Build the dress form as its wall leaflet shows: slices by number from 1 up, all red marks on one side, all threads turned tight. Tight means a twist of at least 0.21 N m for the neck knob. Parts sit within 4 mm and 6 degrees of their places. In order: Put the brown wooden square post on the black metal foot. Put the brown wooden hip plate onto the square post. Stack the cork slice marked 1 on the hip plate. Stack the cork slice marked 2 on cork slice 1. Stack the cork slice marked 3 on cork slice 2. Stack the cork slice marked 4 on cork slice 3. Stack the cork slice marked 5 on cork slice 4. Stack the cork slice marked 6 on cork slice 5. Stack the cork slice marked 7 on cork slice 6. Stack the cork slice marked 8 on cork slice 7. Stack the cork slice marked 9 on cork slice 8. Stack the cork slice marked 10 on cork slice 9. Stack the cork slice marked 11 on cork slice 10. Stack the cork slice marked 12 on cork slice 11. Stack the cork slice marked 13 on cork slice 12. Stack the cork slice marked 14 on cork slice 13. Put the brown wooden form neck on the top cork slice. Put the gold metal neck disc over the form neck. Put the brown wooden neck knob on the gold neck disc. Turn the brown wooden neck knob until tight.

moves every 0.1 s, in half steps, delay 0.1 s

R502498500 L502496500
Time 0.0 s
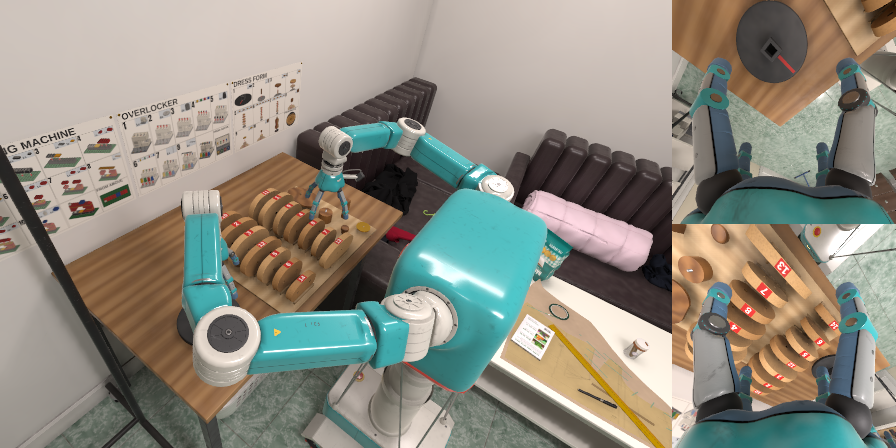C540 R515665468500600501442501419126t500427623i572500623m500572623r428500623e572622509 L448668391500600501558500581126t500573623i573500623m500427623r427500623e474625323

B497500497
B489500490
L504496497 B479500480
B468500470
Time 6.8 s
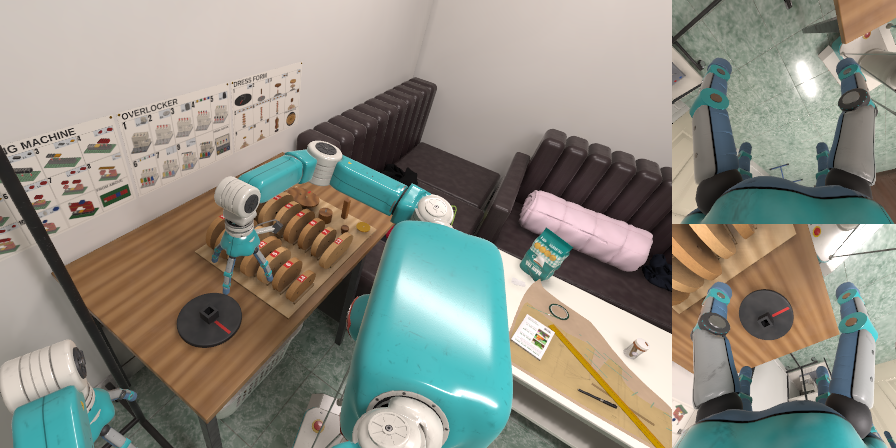C540 R461665399500600501469501405126t500427623i572500623m500572623r428500623e507622455 L422668306500600500531500595126t500573623i573500623m500427623r427500623e471625248

B541495515
B532495515
B523495517
B514495520
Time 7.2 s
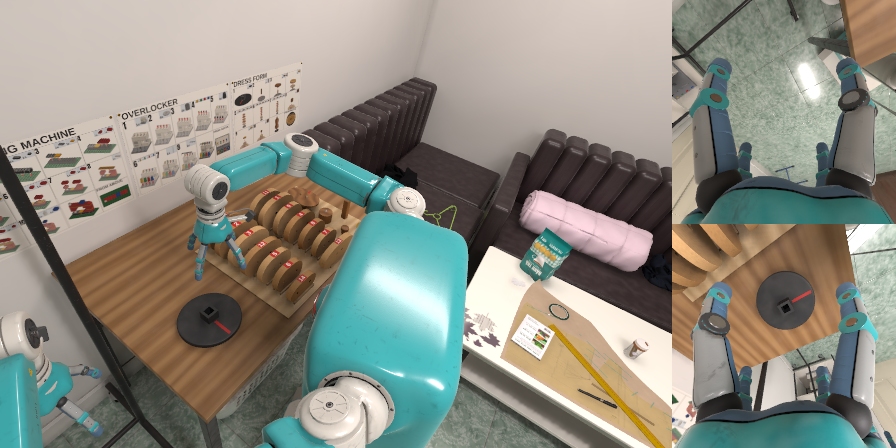C540 R446665407500600501467501405126t500427623i572500623m500572623r428500623e491622462 L404668314500600500533500595126t500573623i573500623m500427623r427500623e451625256

B506495519
hold
hold
hold
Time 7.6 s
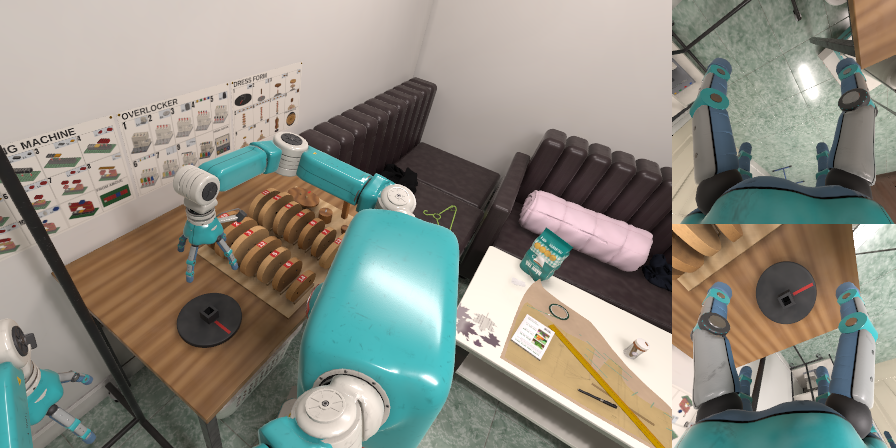C540 R442665404500600501471501404126t500427623i572500623m500572623r428500623e484622462 L404668310500600501529500596126t500573623i573500623m500427623r427500623e450625254

hold
B500500500
Lt500505498i505500498m500495498r495500498
Lt500516492i516500492m500484492r484500492
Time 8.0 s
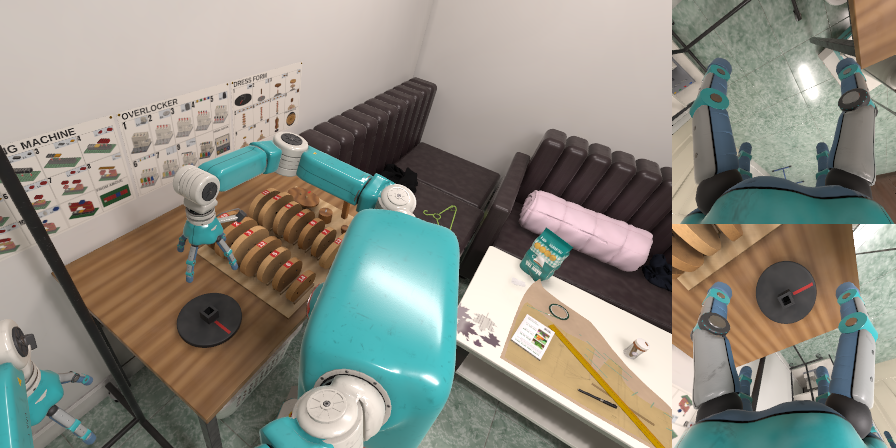C540 R442665404500600501471501404126t500427623i572500623m500572623r428500623e484622462 L404668310500600501529500596126t500573623i573500623m500427623r427500623e450625254

Lt500525483i526500483m500474483r474500483
Lt500525479i526500479m500474479r474500479
Lt500517484i517500483m500483483r483500483
hold
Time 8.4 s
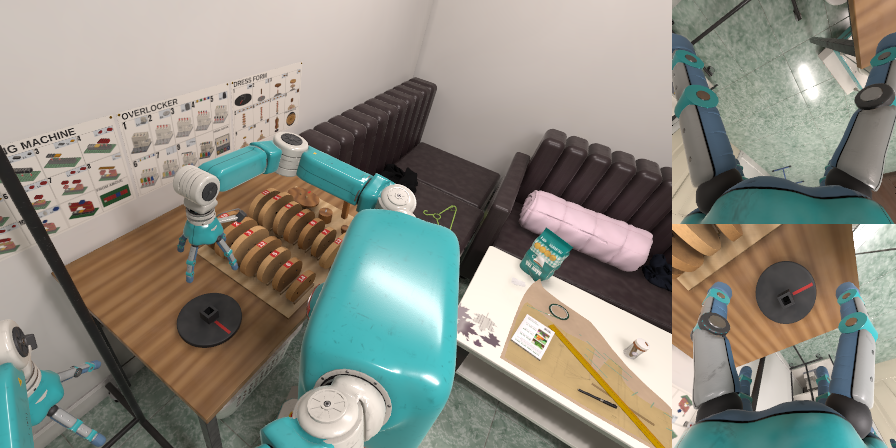C540 R442665404500600501471501404126t500427623i572500623m500572623r428500623e484622462 L404668310500600501529500596126t500600604i599500606m500401606r401500606e451625254

Li504500495m500496495r496500495
hold
R505498503t500503500i497500500m500497500r503500500 L502496502t500499502i501500500m500499500r499500500
R518500519500502500500t500512500i489500500m500489500r511500500 L505494507500508500500t500488510i491500508m500509508r509500508
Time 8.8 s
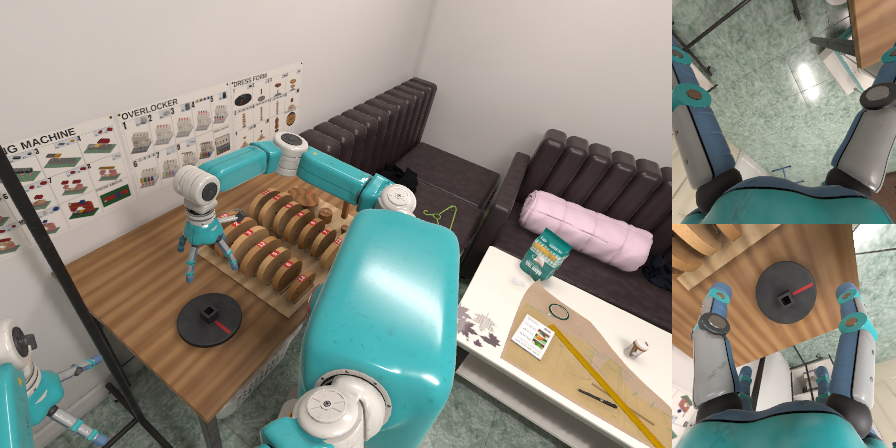C540 R442665404500600501471501404126t500428623i572500623m500572623r428500623e484622461 L404668310500600501529500596126t500604600i603500602m500397602r397500602e451625254

R534502541500504500500i489500500m500488500r511500500 L511490514500518500500i488500509m500512509r512500509
R550504562500504500500t500510499i490500499m500490499r510500499 L518484523500526500500t500490506i494500504m500506504r506500504
R561506576500504500500t500506499i490500499m500490499r510500499 L521482527500530500500t500500499i495500503m500505503r505500503
R564506582500506500500t500505500i489500500m500489500r511500500 L522482529500534500500t500501499i499500501r501500501
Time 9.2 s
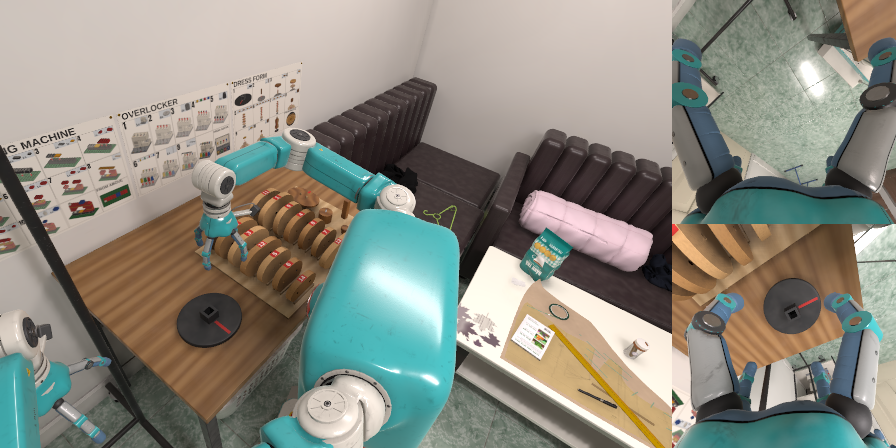C540 R450666415499600501469501405104t500441623i559500623m500559623r441500623e488623471 L407666314500600501543499590126t500591610i591500611m500409611r409500611e450625255

R566508583500506498500t500505500i488500500m500488500r512500500 L522484529500536500500t500500501
R566508583500506498500t500506500i488500500m500488500r512500500 L522484529500536500500t500500501i497500502m500503502r503500502
R566508583500506498500t500507500i488500500m500488500r512500500e584498572 L520482529500534500500t500494504i488500507m500511507r512500507
R566506583500506500500t500508500i488500500m500488500r512500500 L522482531500534500500t500497502i500500499m500499500r500500499
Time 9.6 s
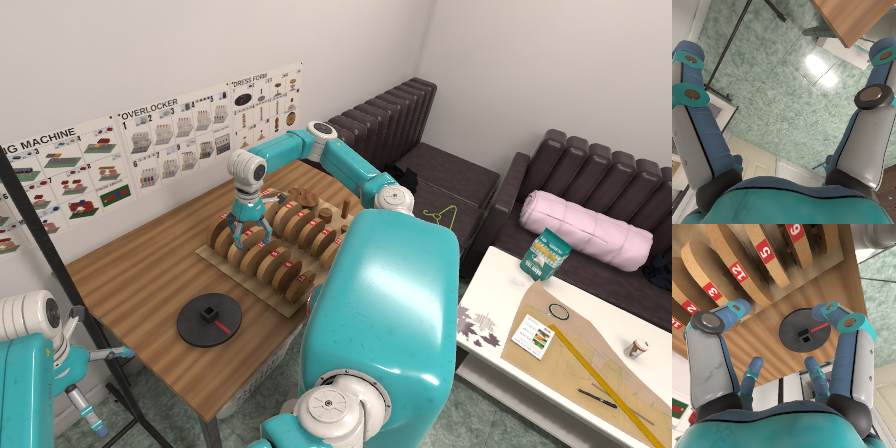C540 R463668431499600501465500406086t500447623i547500623m500546623r453500623e504625489 L411663319500600500563500578126t500593610i590500612m500410612r410500612e448624258

R566506583500506500500t500509500i495500500m500495500r505500500 L522484529500536500500i503500498r497500498
R566508583500506498500t500509500i495500500m500495500r505500500 L521484527500536500500
R566508583500506498500t500512500i496500500m500496500r504500500 L522482529500534500500i503500498m500498498r497500498
R567508585500506500500t500507499i486500497m500486497r514500497 L522482531500534500500
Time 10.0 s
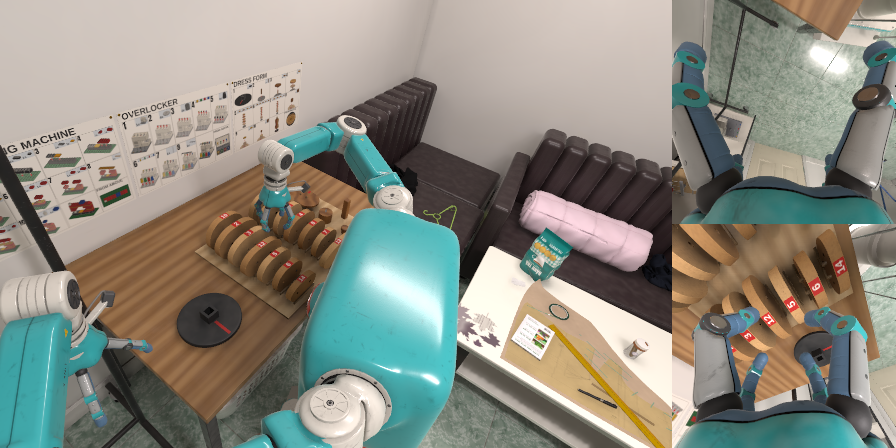C540 R477670450500600500460500408066t500458623i537500623m500537623r463500623e526624503 L415660326500600500582500558126t500590612i589500612m500410613r411500612e446623262

R564508584500506500500t500501500i498500500m500498500r502500500 L522484529500534500500e493484520
R564508584500506500500t500505499i493500499m500494499r507500499 L519484527500534500500e497474517
R564508584500506500500t500502500i504500501m500505501r496500501 L519484525500532500500
R567508585500506500500 L519484525500528500500
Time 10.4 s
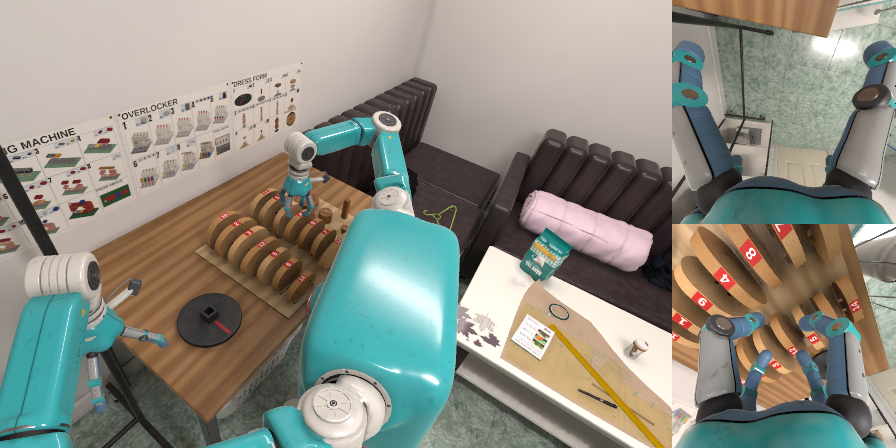C540 R493673471500600500456500410050t500466622i529500622m500529622r471500622e552619508 L420657333500600500595500531126t500590612i590500612m500410612r410500612e445620266

R567508585500506500500t500500501 L516486521502524500500
R564508584500506500500 L510492510502514500500
R564508584500506500500 L505496503500506500500
R565508586502506500500i501500500e566468463
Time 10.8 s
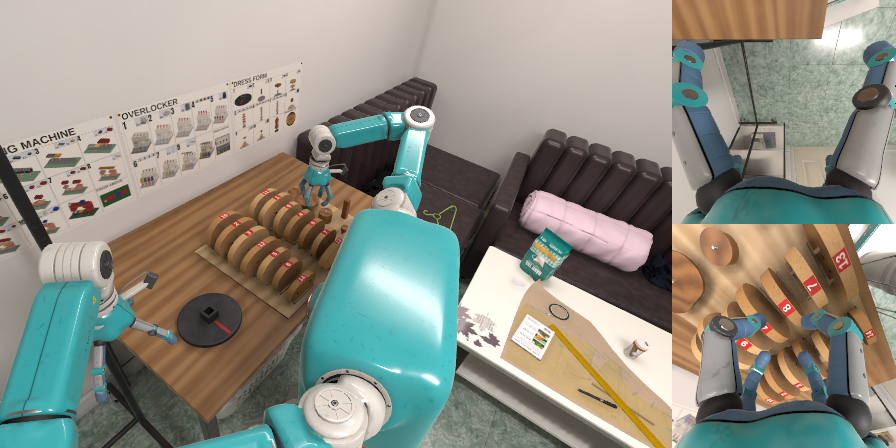C540 R508676490500600500452500412054t500466623i533500623m500534623r467500623e576609502 L422655337500600500599500517126t500590612i590500612m500410612r410500612e444619269

R567508585502506500500r499500500 L500498500
R565508586500506502500
R567510585500508500500
R566514583502506500500
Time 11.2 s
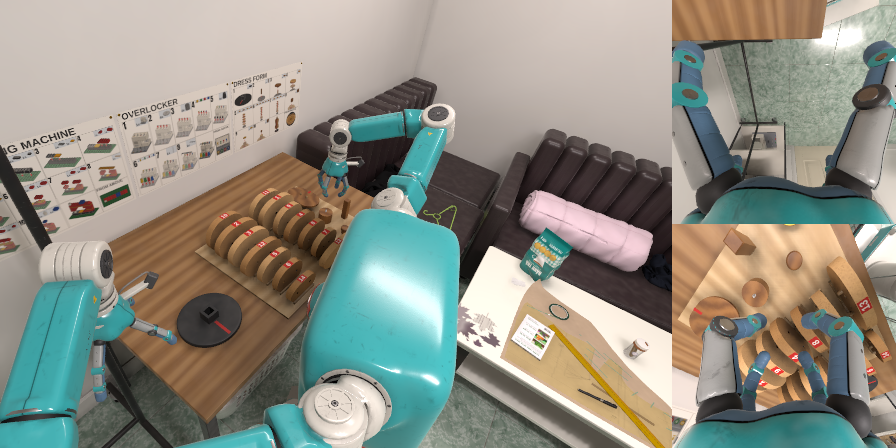C540 R522678509500600499448499415054t500467623i533500623m500534623r466500623e588603494 L422655337500600500599500516126t500590612i590500612m500410612r410500612e443619269

R566520581502506500500
R556532571
R545544557502504500500
R529552535
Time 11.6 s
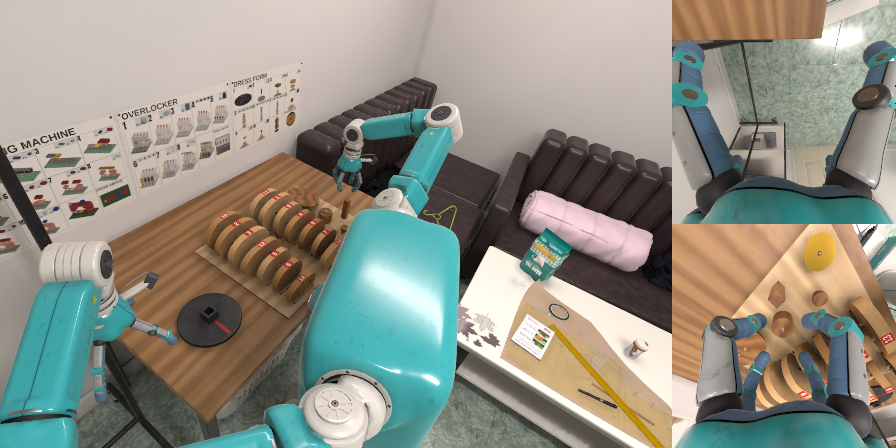C540 R534683524500600499445499417054t500467623i534500623m500534623r466500623e592601491 L422655337500600500599500517126t500590612i590500612m500410612r410500612e443619269

R515550516
R505530503
R500508500
hold
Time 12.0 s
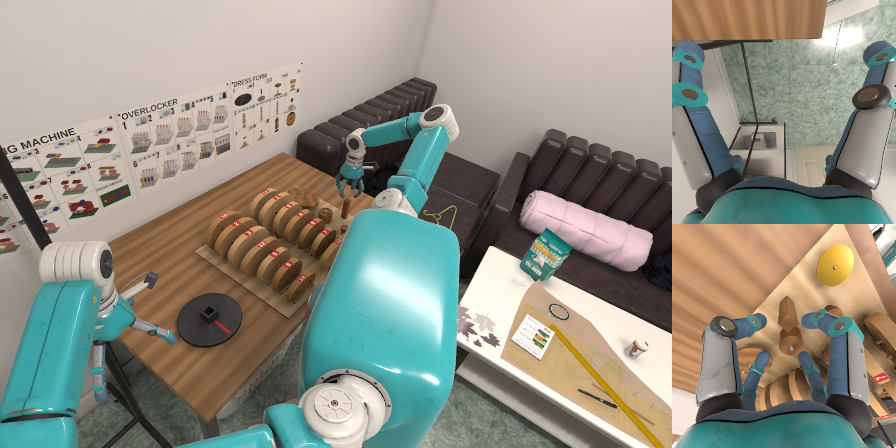C540 R538693529500600500444500417054t500467623i534500623m500534623r466500623e589603493 L422655337500600500599500516126t500590612i590500612m500410612r410500612e443619269

hold
hold
hold
R502496500 L502496500
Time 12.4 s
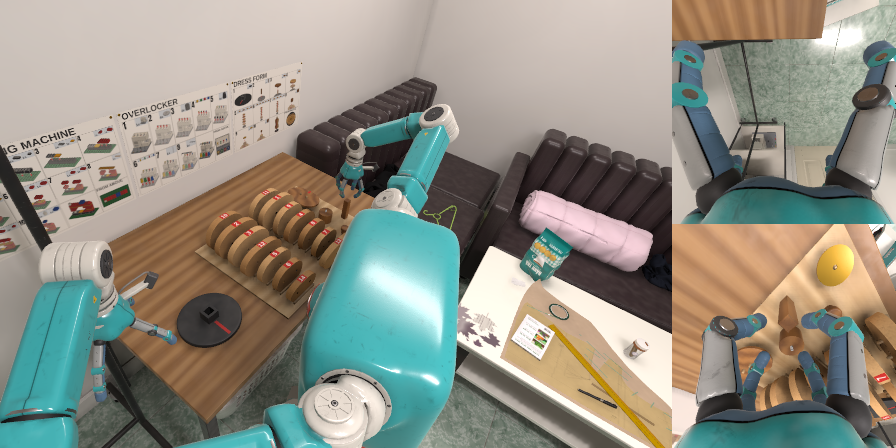C540 R538693529500600500444500417054t500467623i534500623m500534623r466500623e589603493 L422655337500600500599500516126t500590612i590500612m500410612r410500612e443619269

hold
R500496500 L502496500
R500496500
hold
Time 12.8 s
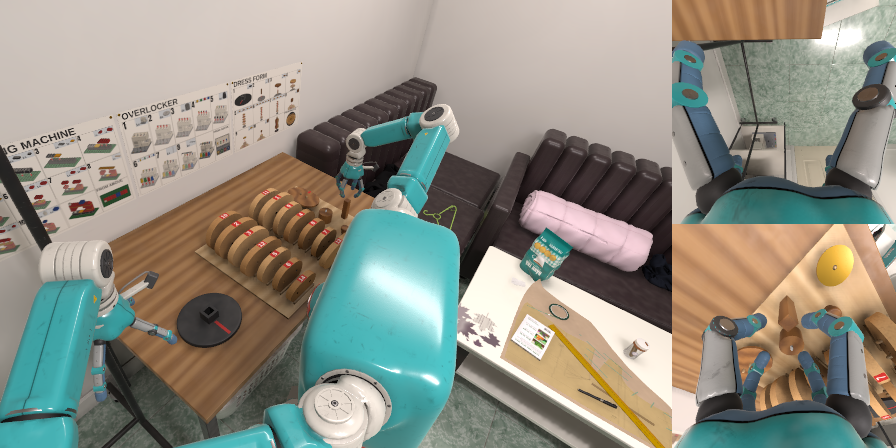C540 R538693529500600500444500417054t500467623i534500623m500534623r466500623e589603493 L422655337500600500599500516126t500590612i590500612m500410612r410500612e443619269

R502500500t500504500i497500500m500497500r503500500
R503516495t500505500i495500500m500495500r505500500
R504534491t500505500
R505542493t500505500i496500500m500496500r505500500
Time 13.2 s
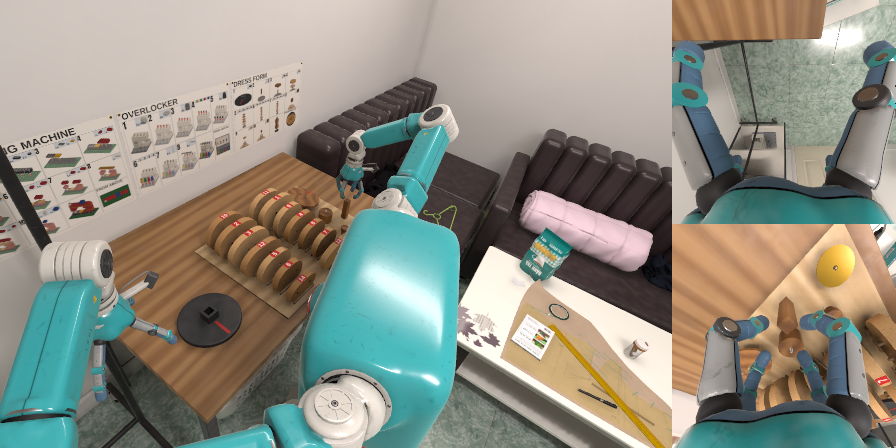C540 R538695528500600500444500417047t500470623i531500623m500531623r469500623e589603494 L422655337500600500599500516126t500590612i590500612m500410612r410500612e443619269

R501542496t500505500i496500500m500496500r504500500
R502536498t500505500i496500500m500496500r504500500
R502528498t500505500i496500500m500496500r504500500
R502514500t500505500i496500500m500496500r504500500
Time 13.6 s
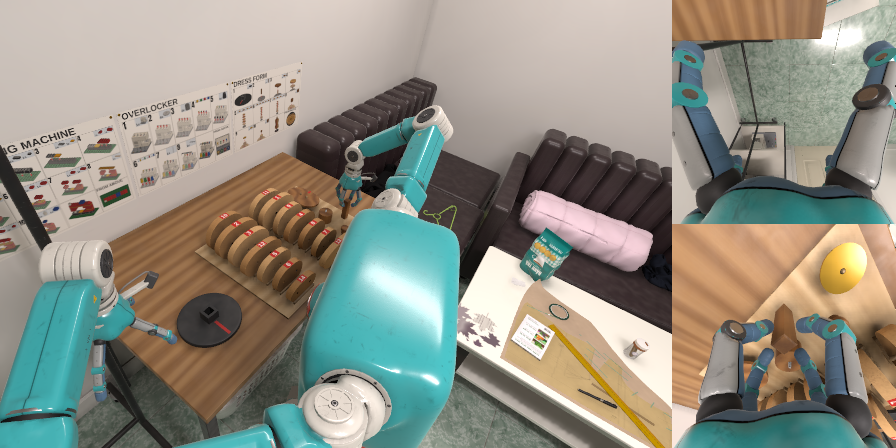C540 R538704527500600500444500417036t500477623i526500623m500526623r474500623e586606496 L422655337500600500599500516126t500590612i590500612m500410612r410500612e443619269

Rt500505500i496500500m500496500r504500500
Rt500505500i495500500m500496500r505500500
Rt500505500i495500500m500495500r505500500
Rt500505500i495500500m500495500r505500500
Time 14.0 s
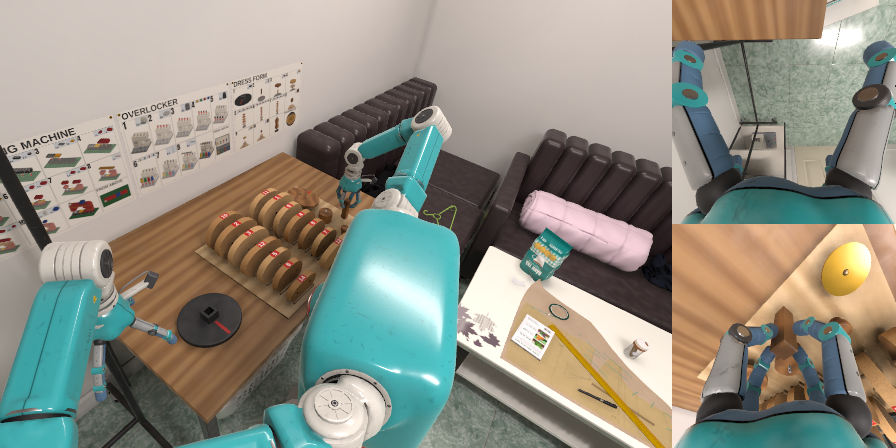C540 R539706527500600500444500417026t500483623i521500623m500522623r479500623e585606497 L422655337500600500599500516126t500590612i590500612m500410612r410500612e443619269

Rt500505500i495500500m500495500r505500500
Rt500505500i495500500m500495500r505500500
Rt500501500i495500500m500499500r505500500
Ri499500500r505500500
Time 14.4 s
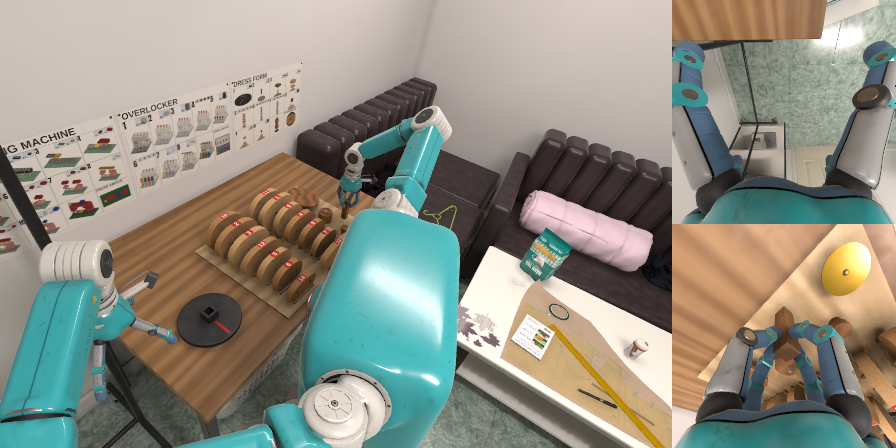C540 R539706527500600500444500417017t500487624i516500623m500518624r484500623e585606497 L422655337500600500599500516126t500590612i590500612m500410612r410500612e443619269

Rt500507496i492500496m500491496r507500496
Rt500521488i473500483m500472483r525500483
Rt500530477i461500466m500460466r537500466
R502496500t500526481i465500472m500464472r533500473
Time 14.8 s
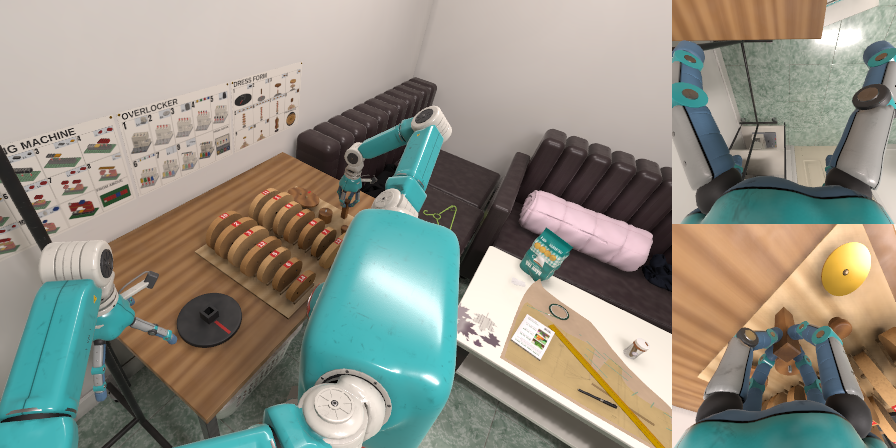C540 R539706527500600500444500417014t500489623i514500623m500517623r487500622e585606497 L422655337500600500599500516126t500590612i590500612m500410612r410500612e443619269

R500478500t500525482i467500474m500465474r532500475 L505498493
R500452500 L508498486500498500500
R500426498 L508498488
R500408498e532482474
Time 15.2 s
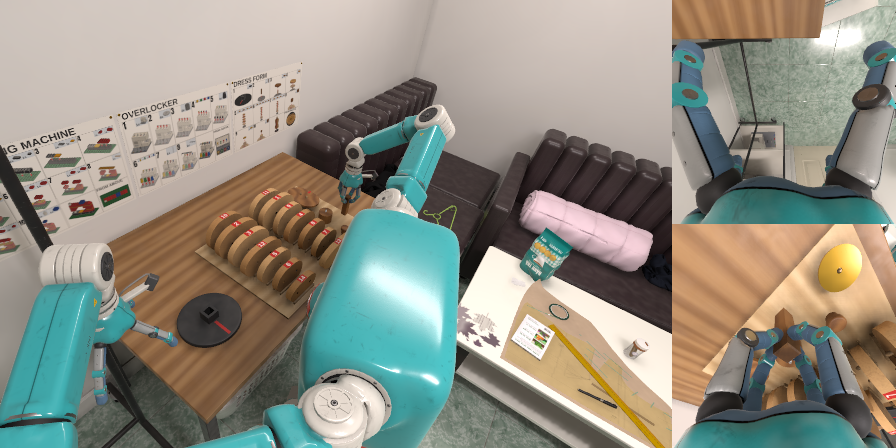C540 R539699527500600500444500417013t500490623i514500623m500516623r487500622e587604495 L423655335500600500598500517126t500590612i590500612m500410612r410500612e444619268

R497400496
R492400489t500526481i465500471m500464472r533500473 L500498500
R478408469t500529477i462500465m500461466r536500467
R462422450498500500500t500531474i459500460m500458461r539500463
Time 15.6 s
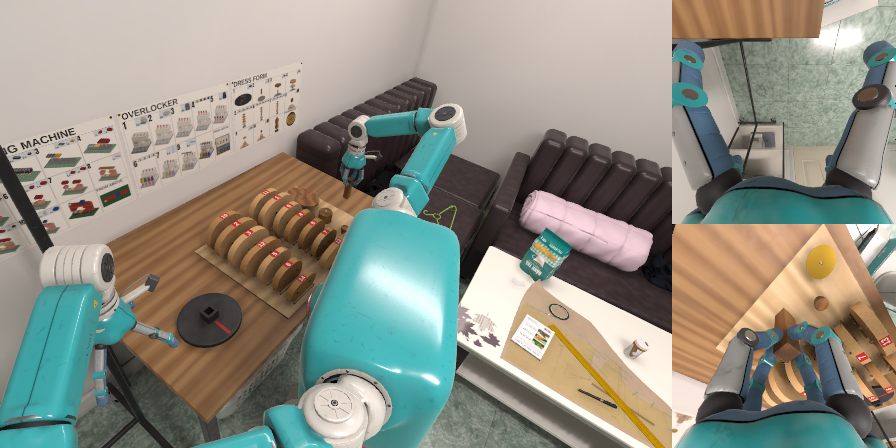C540 R538680526500600500444500417013t500490623i514500623m500516623r487500622e594600489 L423655335500600500598500517126t500590612i590500612m500410612r410500612e444619267

R449450434t500532472i459500458m500457458r540500460
R441474423
R436488416
R435496414498500500500
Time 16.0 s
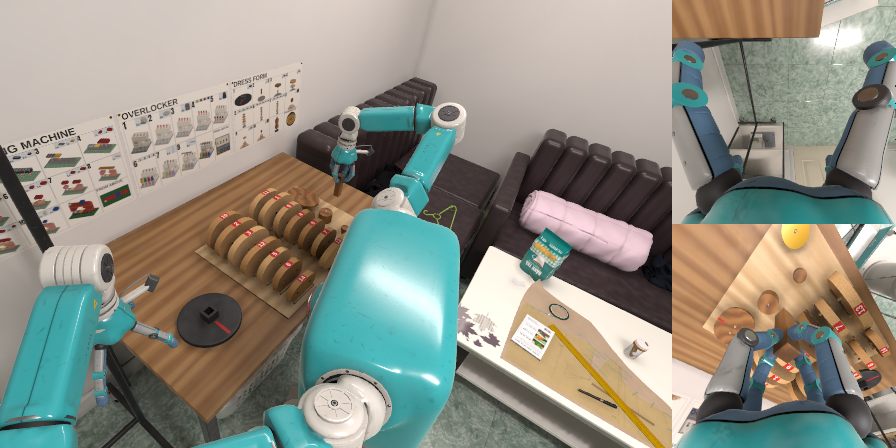C540 R525668510500600500443500418013t500490622i514500622m500516622r488500622e593599489 L423655335500600500598500517126t500590612i590500612m500410612r410500612e444619267

R438498416t500531474i460500460m500459461r538500463
R438498416t500526480i464500470m500463471r533500472
R438498416498500498500t500524483i467500474m501466474r531500476
R438498416
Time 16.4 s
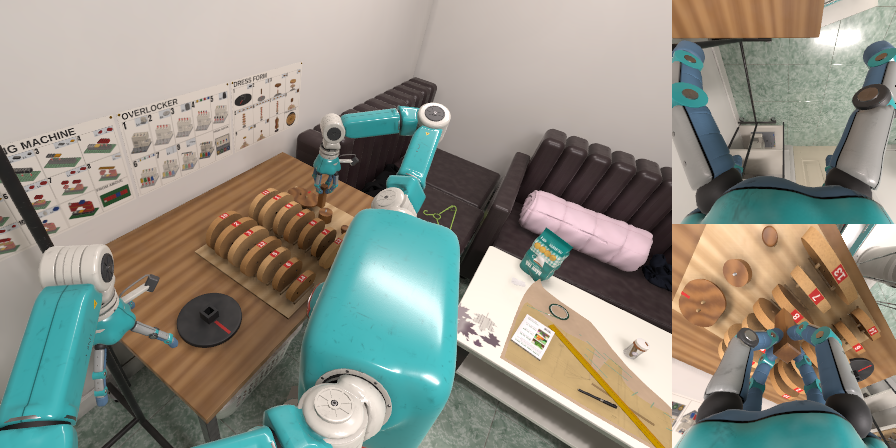C540 R513668494500600500443500418013t500490623i514500622m500516623r487500622e584604496 L423655335500600500598500517126t500590612i590500612m500410612r410500612e444619267

R438498416
R438496416
R438496416
R438498416e380544512
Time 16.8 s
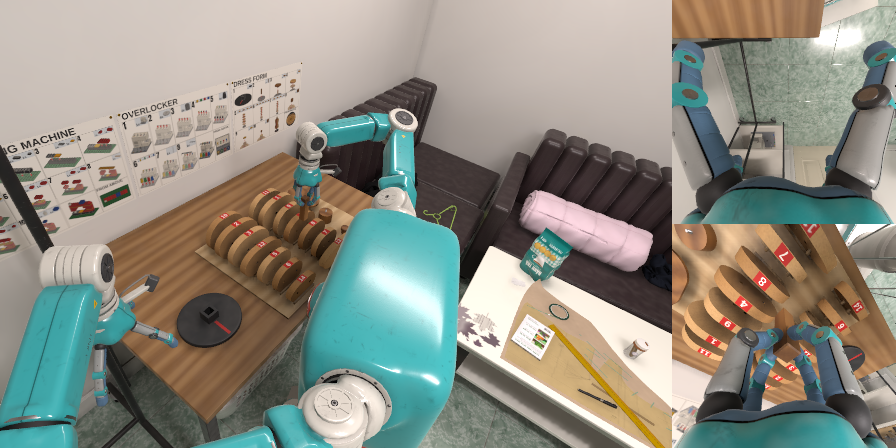C540 R497668473500600500443500418013t500490623i514500623m500516623r487500622e564615506 L423655335500600500598500517126t500590612i590500612m500410612r410500612e444619267

R438498416e375534497
R438496416
R440498418500500500500
R440498418
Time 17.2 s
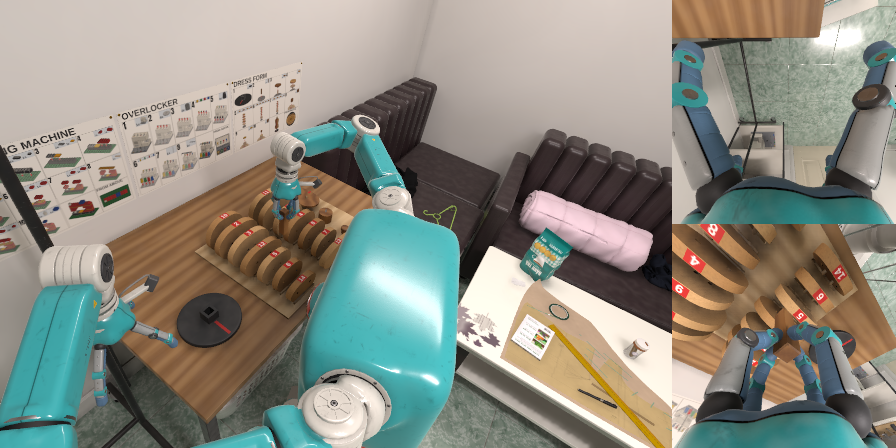C540 R482668455500600500443500418013t500490623i514500623m500516623r487500622e536623506 L423655335500600500598500517126t500590612i590500612m500410612r410500612e444619267

R440498416500500500500
R440498416
R438498416
R438496418
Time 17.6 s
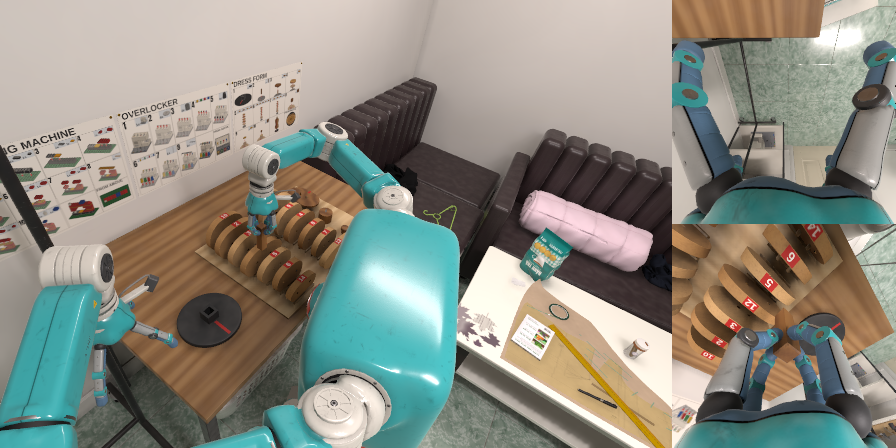C540 R468668436500600500443500418013t500490623i514500623m500516623r487500622e512627496 L423655335500600500598500517126t500590612i590500612m500410612r410500612e444619267

R440498418
R440498416500502500500t500527479i463500468m501462469r535500471
R438500418t500530475i461500462m501459463r537500465e436494420
R438504420500500502500t500532472i459500457m501457458r540500460e444494417
